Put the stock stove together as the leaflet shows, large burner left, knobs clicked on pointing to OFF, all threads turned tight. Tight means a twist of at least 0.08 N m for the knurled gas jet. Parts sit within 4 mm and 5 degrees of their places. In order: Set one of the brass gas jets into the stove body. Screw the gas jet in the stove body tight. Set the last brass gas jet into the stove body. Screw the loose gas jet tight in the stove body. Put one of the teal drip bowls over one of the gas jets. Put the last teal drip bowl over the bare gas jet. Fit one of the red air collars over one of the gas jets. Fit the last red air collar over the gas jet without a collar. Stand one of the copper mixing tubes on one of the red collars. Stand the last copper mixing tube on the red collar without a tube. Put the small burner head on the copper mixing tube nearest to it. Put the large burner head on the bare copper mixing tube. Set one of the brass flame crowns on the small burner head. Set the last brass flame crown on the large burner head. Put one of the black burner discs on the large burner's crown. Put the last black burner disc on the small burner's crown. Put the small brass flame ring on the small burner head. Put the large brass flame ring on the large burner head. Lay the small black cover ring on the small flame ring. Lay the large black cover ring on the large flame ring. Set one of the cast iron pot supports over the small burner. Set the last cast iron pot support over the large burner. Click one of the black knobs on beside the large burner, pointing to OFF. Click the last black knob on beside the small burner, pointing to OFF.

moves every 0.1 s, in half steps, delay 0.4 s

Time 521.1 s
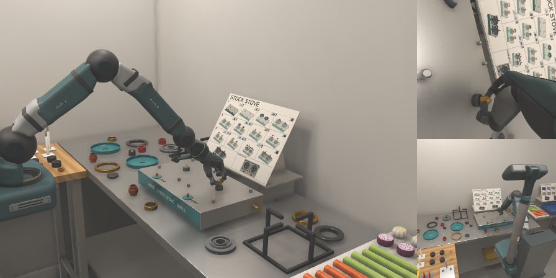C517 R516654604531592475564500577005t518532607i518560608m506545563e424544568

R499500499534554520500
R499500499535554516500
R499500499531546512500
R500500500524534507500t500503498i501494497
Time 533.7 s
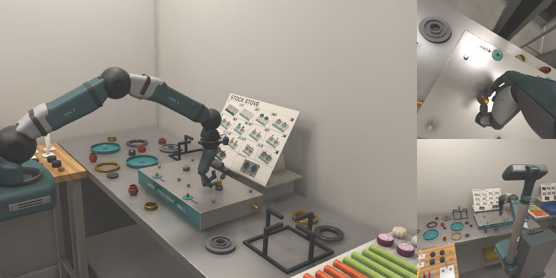C517 R515653606559580515423560480008t517530607i518564608m506543574e432558574

Rt500500499i500498499
R501502501500504500500t500502498i500496499m500500498
R501502501500528500500m500500497
R503500503500556500500i501496499m500500497
R504500504500582500500t501504498m500500497
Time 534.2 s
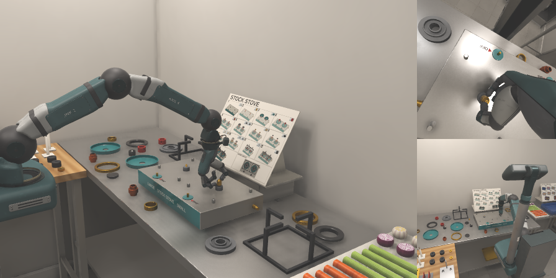C517 R515653606558580515423560480007t518532607i518566608m506543574e432558574

R504500504500602500500i501495498m500500497
R507500504500610500500t501505498m500500497
R507500501500610500500i501494498m500500497
R507500501501612499500t501506498
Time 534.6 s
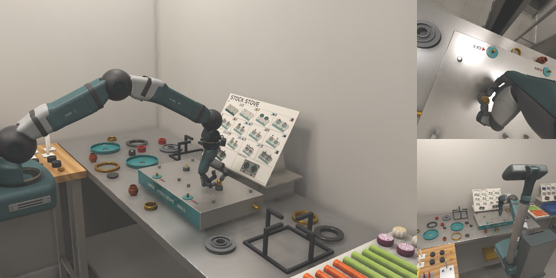C517 R515653606560580498420560503007t517532606i518565607m507543571e433561576

R507500499501612499500t501506497i501493497m500501498
R507500499500610500500t501507496i501493497m500501498
R506500497500610500500t501508496i501492497m500501498
R504500496501610499500t501509496i501492497m500500498
